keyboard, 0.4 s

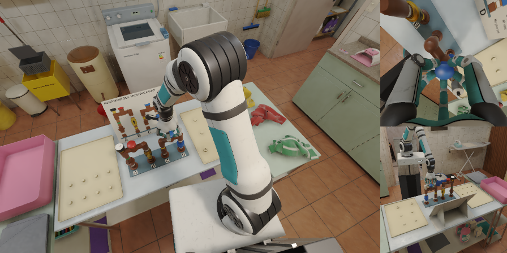R -109 748 467, 0 100 0, 93 0 38, 37, tips 0 -25 145, 25 -7 146, 16 23 145, -15 21 145, -22 -8 145. Base. Camera 977, 0 82 57, 100 0 0

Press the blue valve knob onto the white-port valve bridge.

> f8 x15
